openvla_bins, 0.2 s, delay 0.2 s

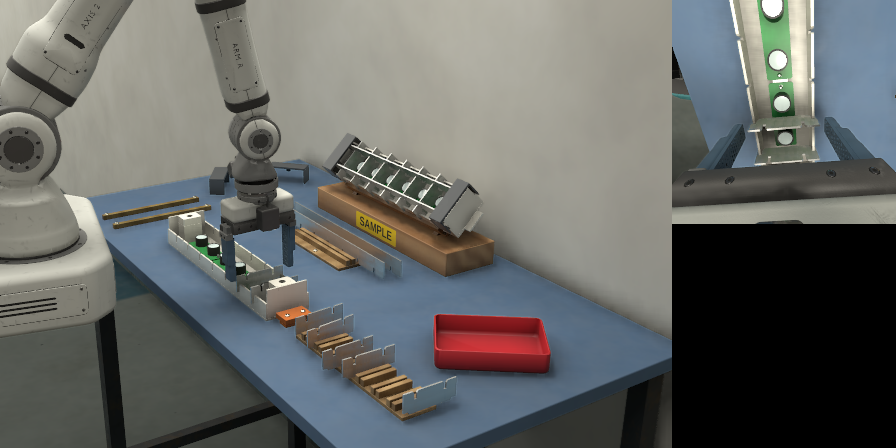R -125 69 1540, 1 93 36, 84 -20 50, 96. Base. Camera 670, 0 -93 -36

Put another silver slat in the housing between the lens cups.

148 135 99 128 129 130 238 128 128 128
